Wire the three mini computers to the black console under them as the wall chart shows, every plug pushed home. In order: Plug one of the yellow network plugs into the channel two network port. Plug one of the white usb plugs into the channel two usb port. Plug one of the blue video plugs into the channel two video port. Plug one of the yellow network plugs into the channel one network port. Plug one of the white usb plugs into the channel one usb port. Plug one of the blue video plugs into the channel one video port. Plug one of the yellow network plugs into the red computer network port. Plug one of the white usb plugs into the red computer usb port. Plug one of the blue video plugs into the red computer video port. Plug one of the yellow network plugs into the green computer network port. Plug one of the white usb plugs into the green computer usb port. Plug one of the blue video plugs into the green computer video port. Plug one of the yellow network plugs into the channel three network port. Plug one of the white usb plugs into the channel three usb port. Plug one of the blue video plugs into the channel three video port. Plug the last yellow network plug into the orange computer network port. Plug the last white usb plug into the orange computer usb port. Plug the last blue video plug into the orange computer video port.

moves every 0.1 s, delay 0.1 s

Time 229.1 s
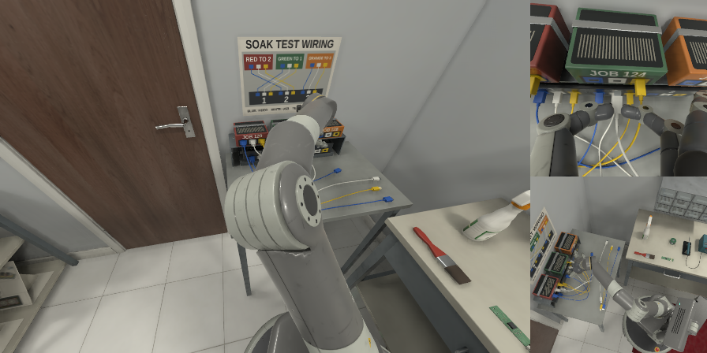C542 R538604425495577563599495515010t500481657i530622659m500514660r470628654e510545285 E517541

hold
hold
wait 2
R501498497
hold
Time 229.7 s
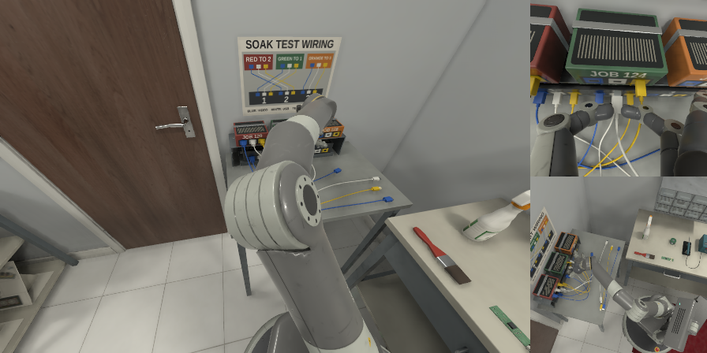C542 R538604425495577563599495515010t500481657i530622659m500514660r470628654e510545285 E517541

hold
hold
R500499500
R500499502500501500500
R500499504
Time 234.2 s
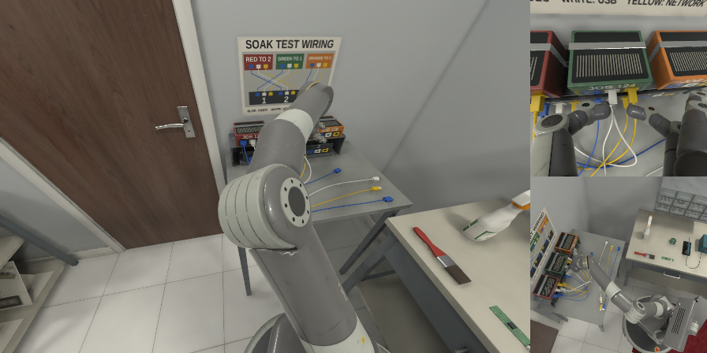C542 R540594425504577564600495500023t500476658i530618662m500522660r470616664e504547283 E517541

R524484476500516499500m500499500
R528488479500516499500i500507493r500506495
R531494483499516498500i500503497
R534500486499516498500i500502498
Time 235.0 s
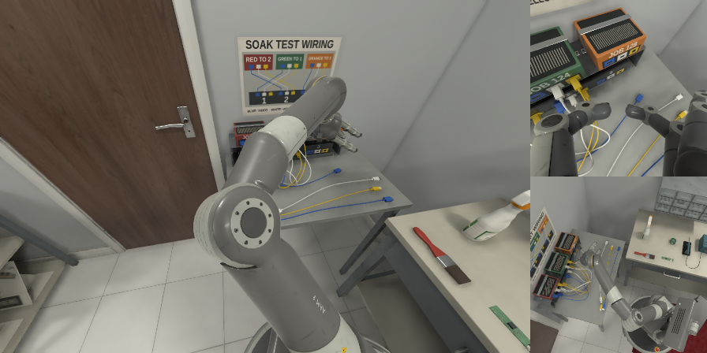C542 R565590412533577555590493456022t500476658i530622659m500521660r470621660e496554286 E517541

R527524499500516499500i500503497
R525527501499516499500r500503497
R522530501499516499500
R520531502500515499500i500503497
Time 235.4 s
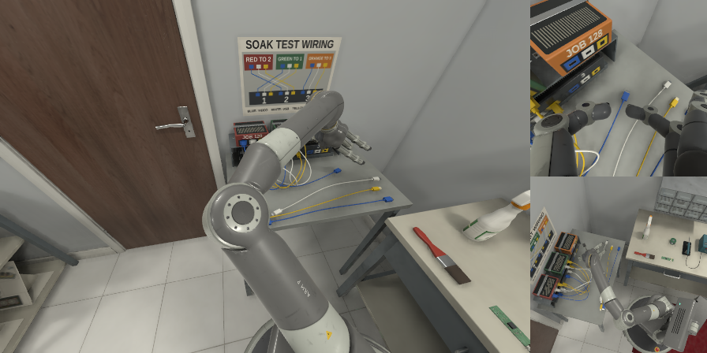C542 R578603412548577543574491433021t500476658i530621660m500521660r470622660e493569300 E517541

R516531502500515499500r500504496e496547533
R513532502500515499500
R510532502500514499500i500503497
R509528501500512499500r500504496
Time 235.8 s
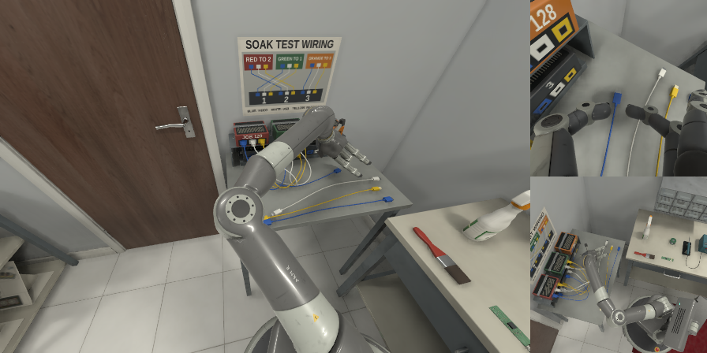C542 R584616413556576531558491419021t500476658i530620661m500521660r470622659e492581308 E517541

R506523500499510499500
R503518499499507500500i500503497
R501510499500504500500
R501504499501502500500i500503497
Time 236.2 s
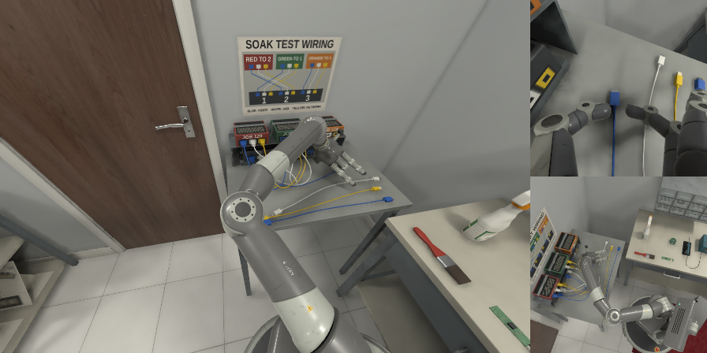C542 R587626413561576521544489411021t500476658i530619662m500521660r470622659e493591314 E517541

R500502499i500507494
hold
R501500498i500508493
Ri500503497
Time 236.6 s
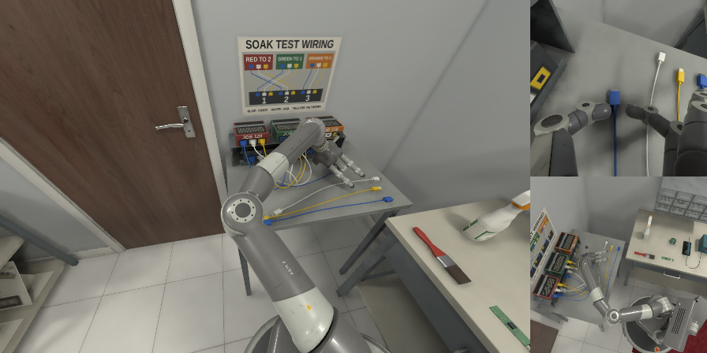C542 R587628413562576520542490410021t500476658i530623658m500521660r470622659e493592315 E517541

R501500499t500496500m500504500
R505504501500499500500m500505500
R509508502500498500500m500504500
R511513503500498500500
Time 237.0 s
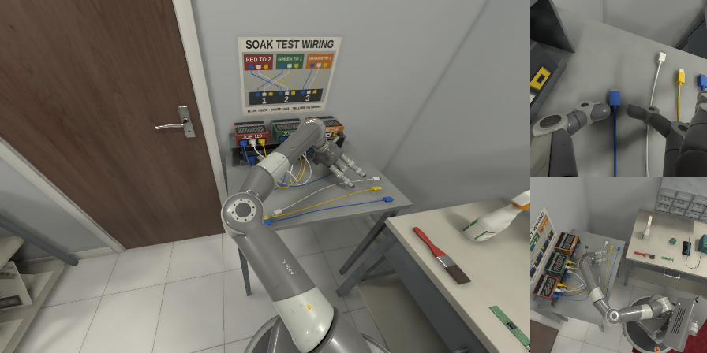C542 R588629414562576521543489411028t500473658i530625657m500524660r470622659e494593316 E517541

R510515504500498501500
R507515502500498501500
R503511499
R500508498
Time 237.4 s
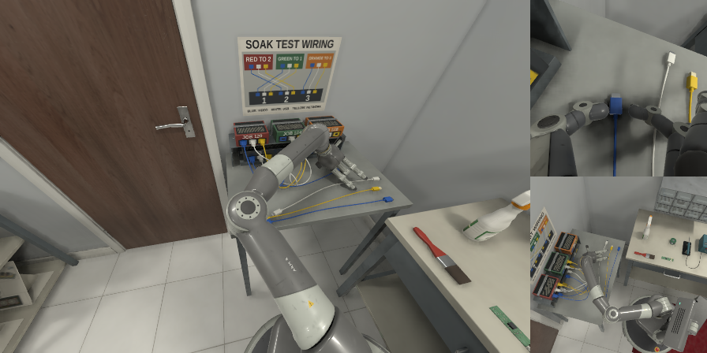C542 R592635416560577522546489412030t500473658i530625657m500525660r470622659e495594317 E517541

R500506499
Rr500502498
R500504499500500500500r500503498
Rt500499501r500503497
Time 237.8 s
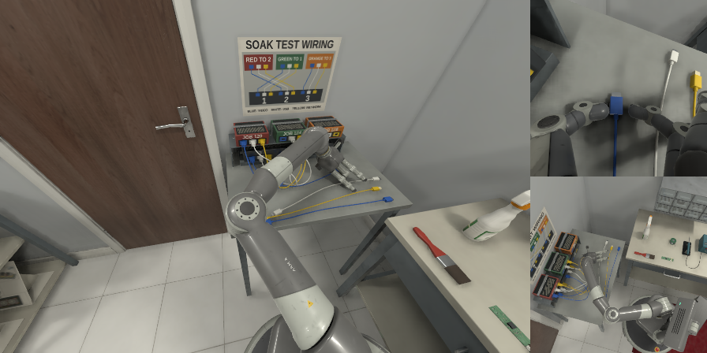C542 R592636416561576522546489412029t500473657i530625657m500525660r470623659e495595318 E517541

R500504498r500503497
Rt500503502m500496500r500501498
Rt500504501m500495500r500499500
Rt500504501m500495500r500500501
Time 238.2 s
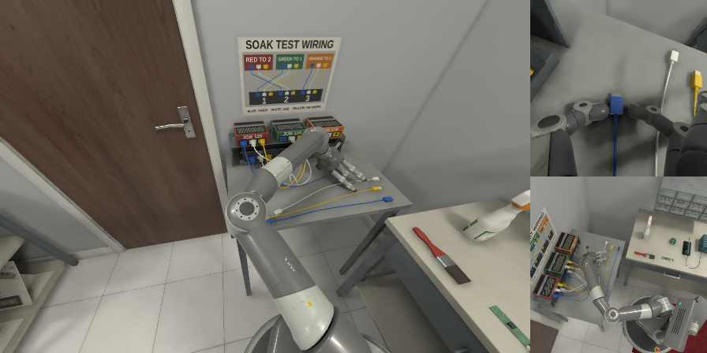C542 R591636416561576523546490412027t500474657i530625657m500524660r470625656e494595317 E517541

Rt500503501m500495500
Rt500503501m500495500
Rm500495500
Rt500498500m500499499
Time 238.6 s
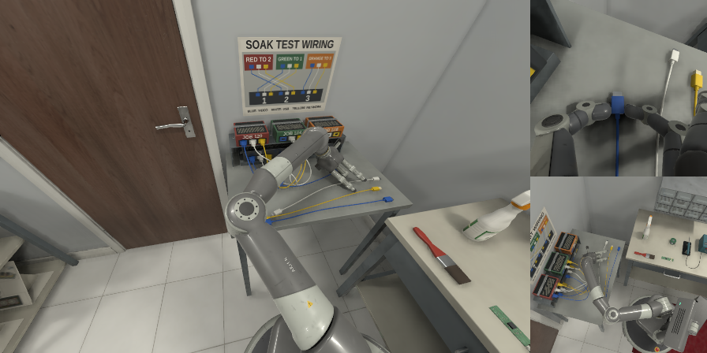C542 R591636416561576523546490412019t500477657i530625657m500519660r470625656e494595317 E517541

Rt500505497i500496503m500489494r500496503
Rt500512493i500493506m500479486r500493506
Rt500517491i500493506m500472482r500493506
Ri500492506m500474483r500492506
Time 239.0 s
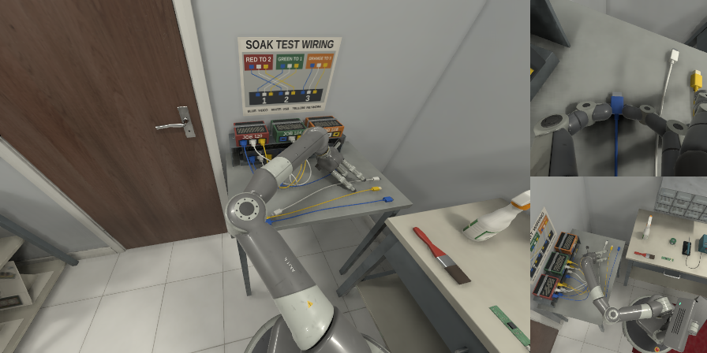C542 R591636416561576522546489412015t500478656i530620661m500515658r470623658e495595317 E517541

Rt500519490i500492506m500473483r500492506
Ri500492506r500492506
Ri500492505r500492506
Ri500492505
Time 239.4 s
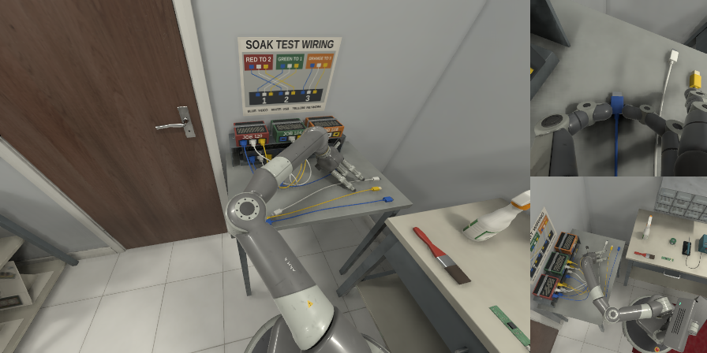C542 R591636416561576522546489412014t500478657i530611668m500515659r470621660e495595318 E517541

Ri500509493r500506495
Ri500516488r500510491
Ri500516488r500510491
Ri500510492
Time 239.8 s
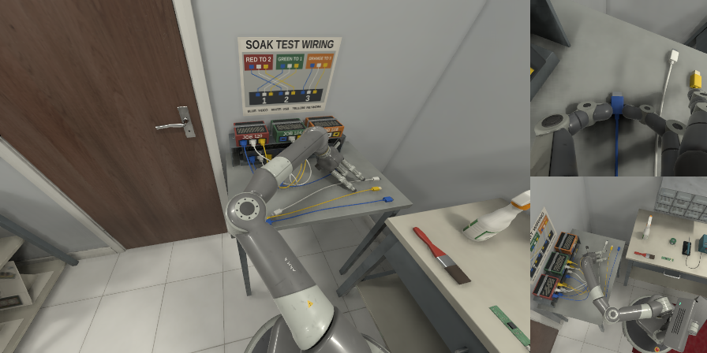C542 R591636416561576522546489412014t500478657i530618662m500516659r470627654e495595318 E517541

Ri500506495r500499500
Rr500496503
Rr500496503
hold
